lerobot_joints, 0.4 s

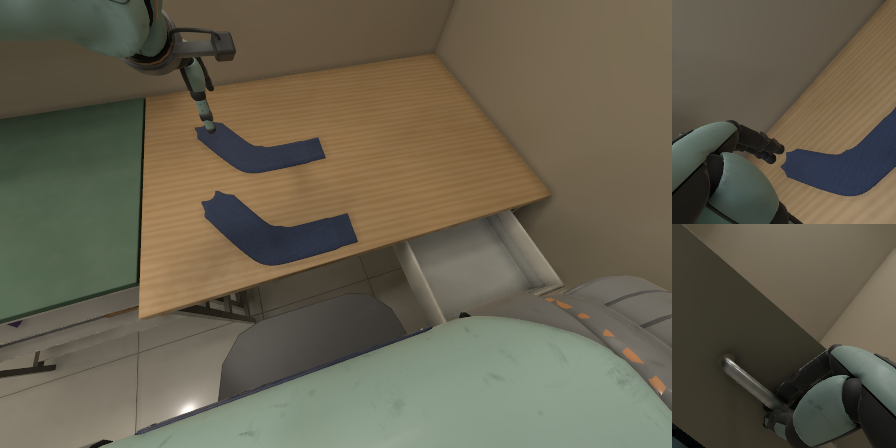R joints -32 64 -66 67 -73 -121 -133, 11 -484 694, 68 13 -72, 73 -3 68, 0, tips 13 34 103, 19 45 106, 2 39 103. L joints 116 55 -87 113 101 -90 114, 507 67 1063, 0 0 -100, -100 0 0, 81, tips 13 10 103, 18 -89 104, 3 -89 105. Torso joints 220. Base. Head -17 56. Camera 135 -23 1321, 40 -16 -90, -29 -96 4
{"right_j1.pos": -32.1, "right_j2.pos": 63.7, "right_j3.pos": -66.1, "right_j4.pos": 66.8, "right_j5.pos": -73.4, "right_j6.pos": -120.9, "right_j7.pos": -133.5, "right_grip.pos": 0, "right_thumb_x.pos": 12.7, "right_thumb_y.pos": 34.0, "right_thumb_z.pos": 102.7, "right_index_x.pos": 19.3, "right_index_y.pos": 44.5, "right_index_z.pos": 106.1, "right_middle_x.pos": 2.2, "right_middle_y.pos": 39.2, "right_middle_z.pos": 102.9, "left_j1.pos": 116.0, "left_j2.pos": 55.2, "left_j3.pos": -87.1, "left_j4.pos": 112.8, "left_j5.pos": 100.5, "left_j6.pos": -90.0, "left_j7.pos": 113.5, "left_grip.pos": 100, "left_thumb_x.pos": 12.7, "left_thumb_y.pos": 10.3, "left_thumb_z.pos": 103.3, "left_index_x.pos": 17.8, "left_index_y.pos": -89.0, "left_index_z.pos": 104.3, "left_middle_x.pos": 3.4, "left_middle_y.pos": -89.5, "left_middle_z.pos": 105.3, "t1.pos": 220.1, "forward.pos": 0.0, "left.pos": 0.0, "turn_left.pos": 0.0, "pan.pos": -17.1, "tilt.pos": 56.1}

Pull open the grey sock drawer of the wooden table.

{"right_j1.pos": -32.2, "right_j2.pos": 63.7, "right_j3.pos": -66.2, "right_j4.pos": 66.9, "right_j5.pos": -73.4, "right_j6.pos": -121.0, "right_j7.pos": -133.6, "right_grip.pos": 12, "right_thumb_x.pos": 12.6, "right_thumb_y.pos": 24.8, "right_thumb_z.pos": 103.2, "right_index_x.pos": 18.5, "right_index_y.pos": 54.1, "right_index_z.pos": 105.5, "right_middle_x.pos": 1.3, "right_middle_y.pos": 51.4, "right_middle_z.pos": 103.5, "left_j1.pos": 116.0, "left_j2.pos": 55.2, "left_j3.pos": -87.1, "left_j4.pos": 112.8, "left_j5.pos": 100.5, "left_j6.pos": -90.0, "left_j7.pos": 113.5, "left_grip.pos": 100, "left_thumb_x.pos": 12.7, "left_thumb_y.pos": 10.2, "left_thumb_z.pos": 103.3, "left_index_x.pos": 17.8, "left_index_y.pos": -89.0, "left_index_z.pos": 104.3, "left_middle_x.pos": 3.4, "left_middle_y.pos": -89.5, "left_middle_z.pos": 105.3, "t1.pos": 220.1, "forward.pos": -0.1, "left.pos": 0.0, "turn_left.pos": 0.0, "pan.pos": -17.1, "tilt.pos": 56.0}
